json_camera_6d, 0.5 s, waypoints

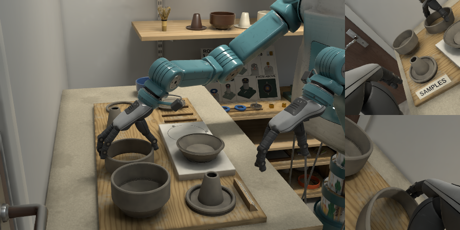R -113 96 1037, -1 92 39, -95 12 -30, 96, tips 16 -23 117, 21 116 118, 4 116 119. L 240 91 864, 3 91 41, 92 -19 34, 96, tips 15 12 123, 21 -106 124, 4 -106 125. Camera 555, 1 -92 -39
{"right": {"position": [-0.113, 0.096, 1.037], "rotation": [0.320, 0.372, -0.871, -0.947, 0.118, -0.298], "gripper": 0.096, "thumb": [0.016, -0.023, 0.117], "index": [0.021, 0.116, 0.118], "middle": [0.004, 0.116, 0.119]}, "left": {"position": [0.240, 0.091, 0.864], "rotation": [-0.389, -0.363, 0.847, 0.920, -0.187, 0.343], "gripper": 0.096, "thumb": [0.015, 0.012, 0.123], "index": [0.021, -0.106, 0.124], "middle": [0.004, -0.106, 0.125]}}

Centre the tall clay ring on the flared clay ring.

{"right": {"position": [-0.066, 0.037, 1.019], "rotation": [0.311, 0.370, -0.875, -0.950, 0.113, -0.290], "gripper": 0.096, "thumb": [0.014, -0.015, 0.120], "index": [0.021, 0.107, 0.121], "middle": [0.004, 0.112, 0.120]}, "left": {"position": [0.239, 0.091, 0.864], "rotation": [-0.389, -0.361, 0.847, 0.921, -0.180, 0.346], "gripper": 0.096, "thumb": [0.015, 0.012, 0.123], "index": [0.021, -0.106, 0.124], "middle": [0.004, -0.106, 0.125]}}
